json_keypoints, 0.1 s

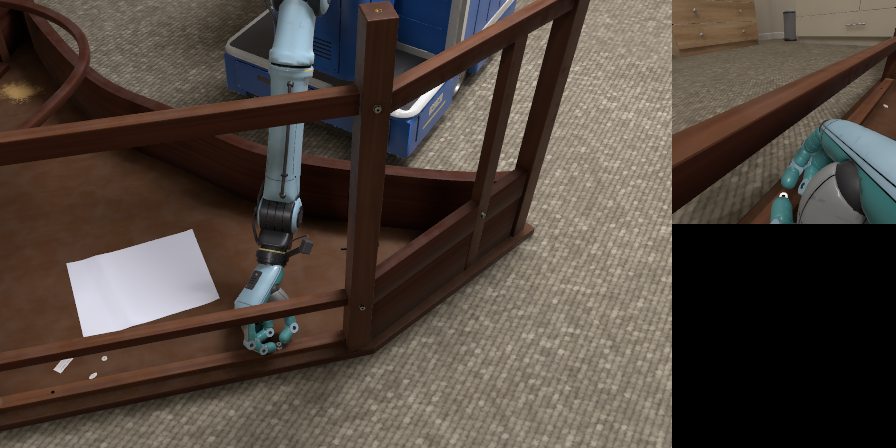R 974 316 45, 20 56 -80, 94 -33 1, 3, tips 21 41 128, 21 71 129, 7 52 87, -12 48 77, -26 47 67. Camera 1666 823 1287, -60 -34 -72, -51 86 2
{"arm": {"points": [950.1, 248.5, 141.2, 963.3, 319.5, 44.6, 985.1, 311.9, 44.8], "thumb": [20.6, 40.5, 128.4], "index": [21.4, 71.3, 129.4], "middle": [7.5, 51.6, 87.1], "ring": [-11.6, 47.7, 77.3], "little": [-25.9, 47.3, 67.5]}}

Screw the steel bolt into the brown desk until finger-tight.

{"arm": {"points": [965.6, 243.2, 140.3, 961.9, 316.2, 44.4, 984.4, 313.7, 44.4], "thumb": [21.1, 40.1, 128.3], "index": [21.2, 70.9, 129.2], "middle": [7.4, 52.1, 88.6], "ring": [-11.6, 48.0, 78.7], "little": [-25.9, 47.2, 69.1]}}
